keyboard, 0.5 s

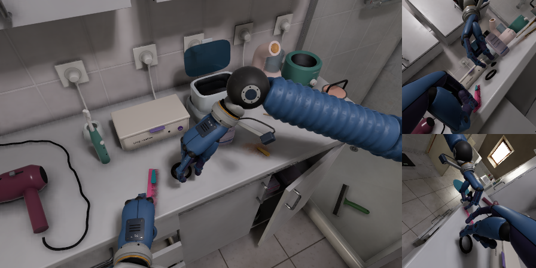R 5 538 368, -8 100 3, -87 -5 -49, 0, tips 21 50 143, 23 90 142, 7 34 81, -9 31 71. L -111 583 276, -6 81 58, 9 58 -81, 0, tips 22 -47 90, 15 -42 142, 7 -35 80, -9 -31 70. Camera 599, 1 74 67, 100 -1 0

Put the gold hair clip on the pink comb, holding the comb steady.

R> d51 f1 i2 q12 j1
